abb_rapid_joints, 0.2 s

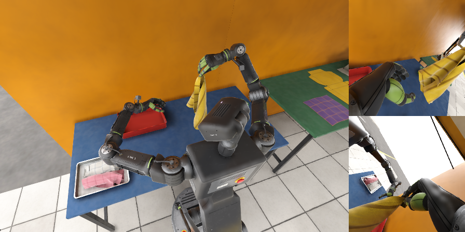R joints 92 36 -40 81 125 -81 -51, 466 -89 1375, 26 57 -78, -30 82 49, 0, tips 15 49 123, 23 55 127, 1 50 127, -12 47 122, -28 49 109. L joints 79 56 -78 86 146 -51 5, 517 137 1136, -39 -82 -42, -90 43 1, 47, tips 15 -16 125, 21 -78 125, 4 -78 126, -13 -78 122, -27 -80 109. Torso joints 475. Base. Camera -243 296 1909, 64 -20 -74, -31 -95 -2
T_ROB_R: MoveAbsJ [92.2,35.6,-39.8,80.9,125.3,-81.1,-51.2], vmax, fine, tool0;
T_ROB_R: g_MoveTo 0.0;
T_ROB_R: Set_thumb [14.7,48.8,122.8];
T_ROB_R: Set_index [23.4,54.7,126.6];
T_ROB_R: Set_middle [1.4,49.9,126.5];
T_ROB_R: Set_ring [-12.1,47.2,121.9];
T_ROB_R: Set_little [-28.1,49.1,108.9];
T_ROB_L: MoveAbsJ [79.2,55.9,-78.4,85.6,145.5,-50.6,4.8], vmax, fine, tool0;
T_ROB_L: g_MoveTo 47.1;
T_ROB_L: Set_thumb [14.9,-15.8,124.7];
T_ROB_L: Set_index [20.5,-78.2,125.0];
T_ROB_L: Set_middle [4.3,-77.6,125.5];
T_ROB_L: Set_ring [-12.5,-78.1,121.9];
T_ROB_L: Set_little [-27.1,-80.3,109.4];
Set_torso [474.5];
Set_base [0.0,0.0,0.0];

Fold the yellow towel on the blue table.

T_ROB_R: MoveAbsJ [92.6,37.5,-40.6,84.5,121.9,-78.0,-48.3], vmax, fine, tool0;
T_ROB_R: Set_thumb [19.5,78.1,105.5];
T_ROB_R: Set_index [18.8,32.0,116.0];
T_ROB_R: Set_middle [5.2,36.8,119.1];
T_ROB_R: Set_ring [-12.0,47.6,121.9];
T_ROB_R: Set_little [-27.9,49.7,108.9];
T_ROB_L: MoveAbsJ [79.2,56.0,-78.5,86.2,145.3,-50.0,5.2], vmax, fine, tool0;
T_ROB_L: g_MoveTo 47.0;
T_ROB_L: Set_thumb [15.0,-15.4,124.8];
T_ROB_L: Set_index [20.8,-78.9,125.2];
T_ROB_L: Set_middle [4.4,-78.4,125.2];
T_ROB_L: Set_ring [-12.5,-78.3,122.0];
T_ROB_L: Set_little [-27.2,-79.9,109.5];
Set_base [0.1,-0.2,0.0];
